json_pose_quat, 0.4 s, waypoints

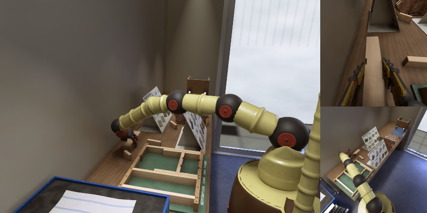R 898 -264 836, 20 -73 -65, -96 -27 1, 49. Base. Camera 103 880 1506, 44 -85 -30, -89 -46 2
{"arm": {"position": [0.898, -0.264, 0.836], "rotation": [0.254, 0.726, -0.548, 0.329], "gripper": 0.049}, "base": [0.000, 0.000, 0.000]}

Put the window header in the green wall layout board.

{"arm": {"position": [0.892, -0.260, 0.898], "rotation": [0.253, 0.726, -0.548, 0.329], "gripper": 0.038}}
